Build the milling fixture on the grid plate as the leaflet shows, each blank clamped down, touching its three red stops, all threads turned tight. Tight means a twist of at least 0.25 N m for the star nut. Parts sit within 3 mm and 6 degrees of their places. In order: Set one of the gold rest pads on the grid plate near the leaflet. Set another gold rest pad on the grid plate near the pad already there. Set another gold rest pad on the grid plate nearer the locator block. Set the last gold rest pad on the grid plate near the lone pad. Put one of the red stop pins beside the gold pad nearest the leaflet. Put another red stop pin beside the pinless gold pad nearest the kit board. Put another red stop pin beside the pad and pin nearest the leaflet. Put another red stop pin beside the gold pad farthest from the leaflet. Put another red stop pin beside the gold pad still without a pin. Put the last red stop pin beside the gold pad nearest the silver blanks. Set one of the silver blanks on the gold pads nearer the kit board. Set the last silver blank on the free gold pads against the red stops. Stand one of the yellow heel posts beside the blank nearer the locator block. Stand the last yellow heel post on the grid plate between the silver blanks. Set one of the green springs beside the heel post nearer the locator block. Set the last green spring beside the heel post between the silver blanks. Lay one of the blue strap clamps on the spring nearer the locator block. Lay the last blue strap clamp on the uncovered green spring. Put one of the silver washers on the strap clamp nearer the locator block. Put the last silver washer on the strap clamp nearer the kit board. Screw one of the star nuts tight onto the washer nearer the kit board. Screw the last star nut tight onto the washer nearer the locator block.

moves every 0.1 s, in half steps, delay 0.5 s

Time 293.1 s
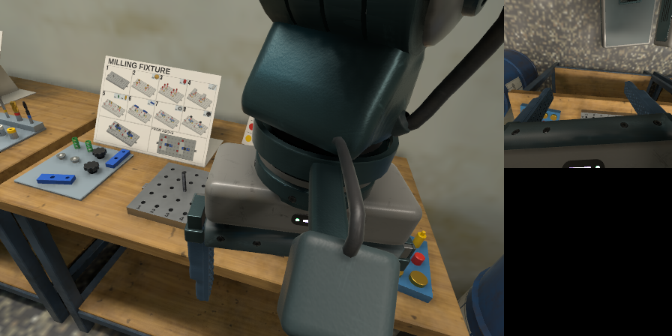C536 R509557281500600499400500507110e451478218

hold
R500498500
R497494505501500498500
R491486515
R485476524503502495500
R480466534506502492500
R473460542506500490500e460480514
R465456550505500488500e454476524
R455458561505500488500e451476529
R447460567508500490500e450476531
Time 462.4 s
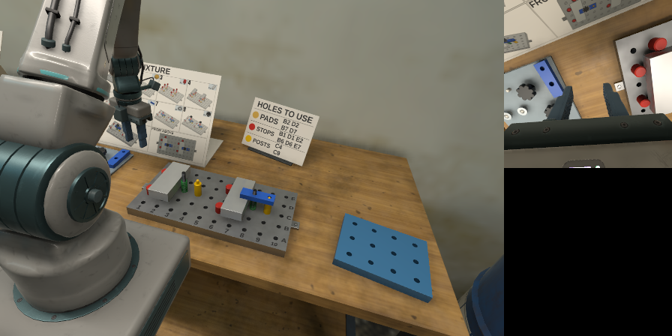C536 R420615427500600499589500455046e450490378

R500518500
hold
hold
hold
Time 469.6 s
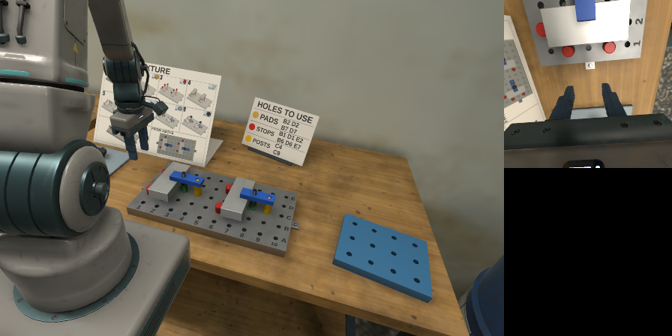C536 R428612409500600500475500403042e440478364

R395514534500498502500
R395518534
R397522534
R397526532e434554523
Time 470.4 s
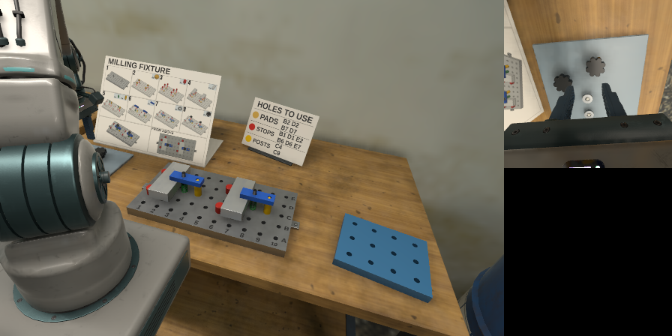C536 R385616424500600500475500403042e417491375

R486532503
R498518500
hold
hold
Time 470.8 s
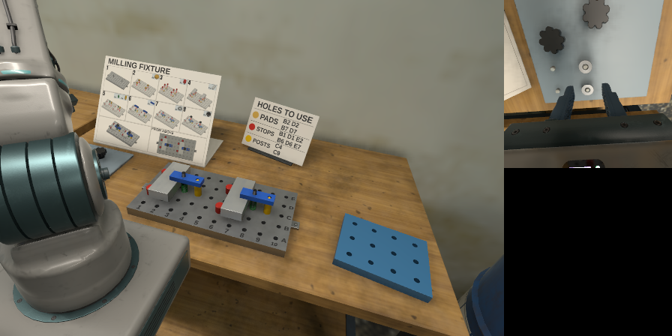C536 R364623430501600500475500403042e404503380

hold
R502514500
R500528502
R500534502
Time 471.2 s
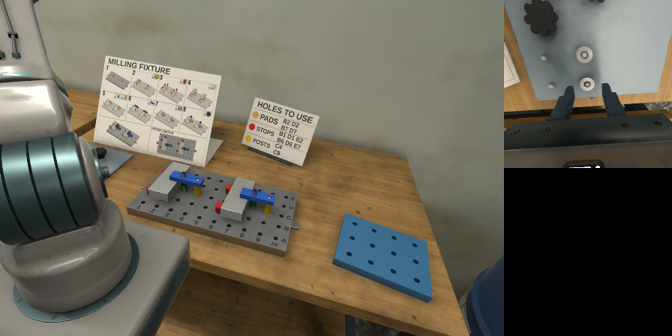C536 R360630431500600500475500403042e400509383

R500526500
R500514498
R500504500
hold
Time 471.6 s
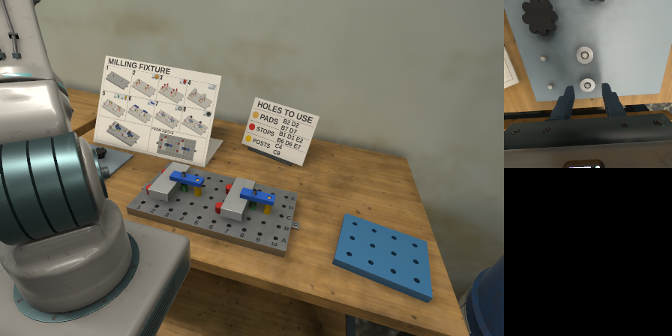C536 R360632432500600500475500403042e400510383

hold
hold
R500500500500500500472
hold
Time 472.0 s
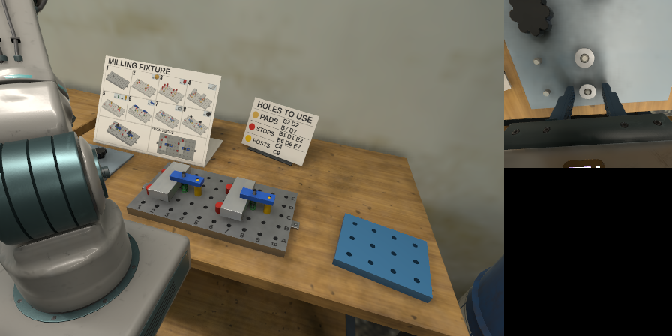C536 R360636432500600500476500403042e399514385

hold
hold
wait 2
R511478495
R527458491
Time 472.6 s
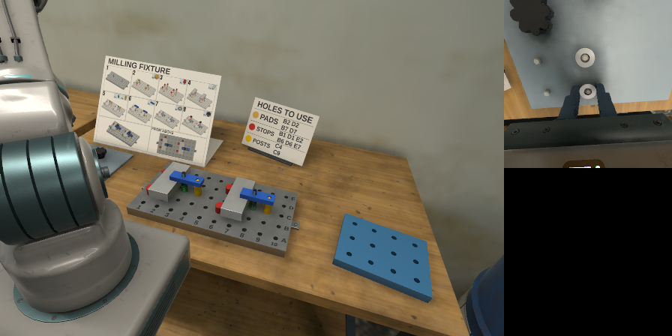C536 R360636432500600500475500403025e399514385

R557446482
R584450475
R600456471
R603460468
R605466468
R607468467
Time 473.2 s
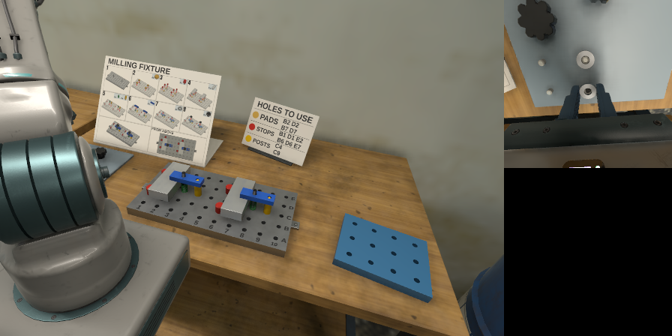C536 R362632431500600501475501403025e401510383

R608472469
R605472468
R607474467
R609476467
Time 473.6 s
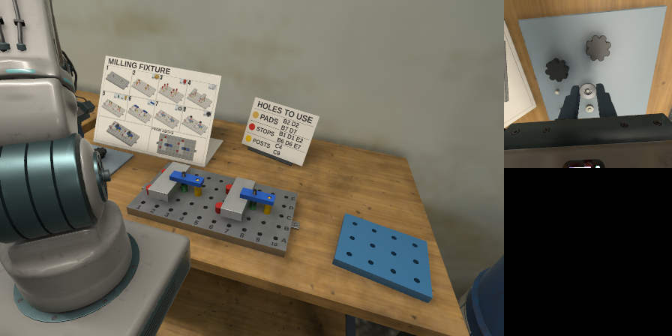C536 R381623425500600501475500403025e413496379

R609478467
R607480467e549470463
R607480467500502498500e547474464
R609482467e551476465
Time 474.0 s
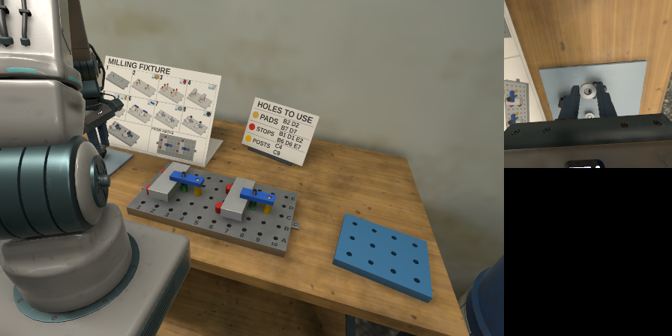C536 R403616419499600500475500403025e427486373

R611482466e553480464
R611484466e549484463
R609486467
R609486467
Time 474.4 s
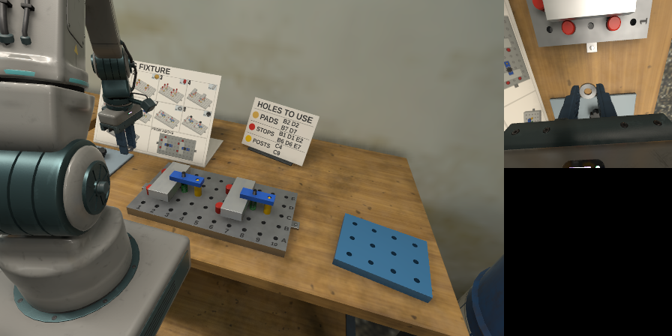C536 R425612412499600500475500403025e439479365

R611488466
R611490466
R609494467
R609494467
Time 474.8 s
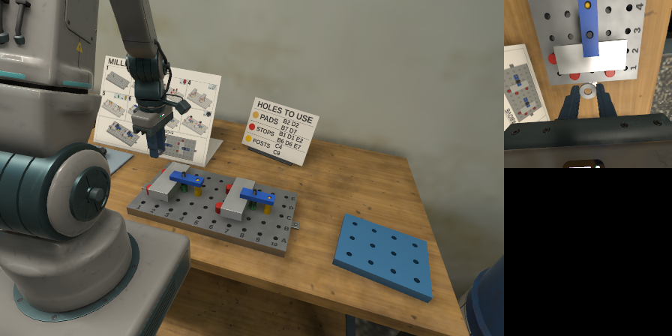C536 R448608405500600500475500403025e450475358

R611498466
R611502466
R609510467
R603518468
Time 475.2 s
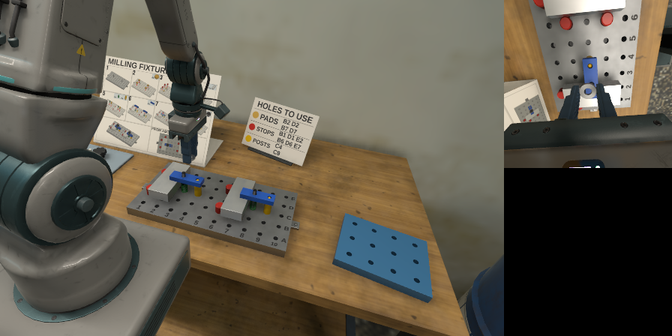C536 R470606398499600500475500403025e460473351

R581528476
R553536483
R525538492
R508532498
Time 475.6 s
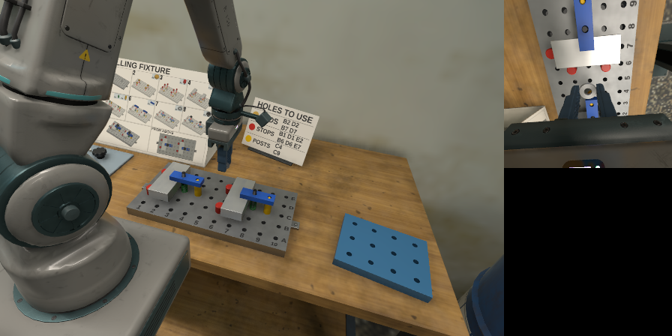C536 R493605391499600500475500403025e470474347

R502518500
R500506500
hold
hold
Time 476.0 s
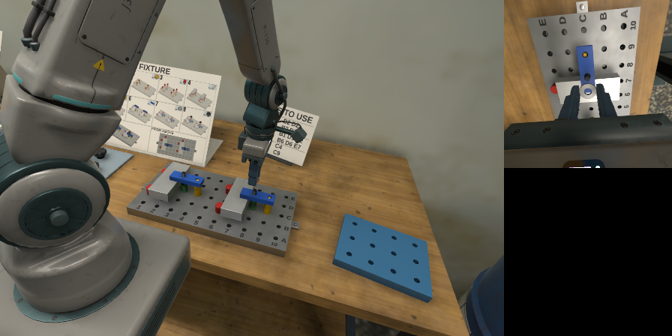C536 R510611386499600500475500403025e480478347

R499508502
R497518503
R497524503
R498524500
